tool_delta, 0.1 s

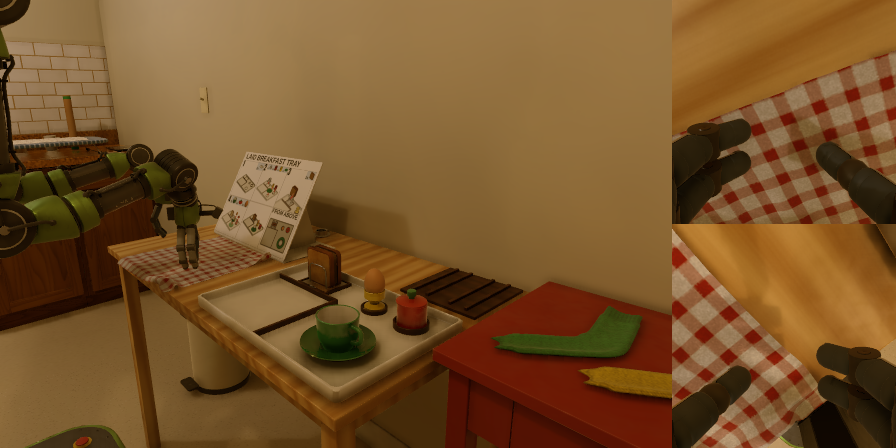R -360 376 1059, 3 100 -8, 11 -8 -99, 42, tips 0 -30 146, 12 29 146, -12 29 146. L -501 381 1336, 1 100 0, 98 -1 22, 42, tips 0 30 146, 12 -29 147, -12 -29 147. Base. Camera 1201, 0 27 96, 100 2 0

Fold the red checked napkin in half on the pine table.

R516474500504498523501t500500500i500500500m500500500 L500500500500500500499t500500500i500500500m500500500 B500500500
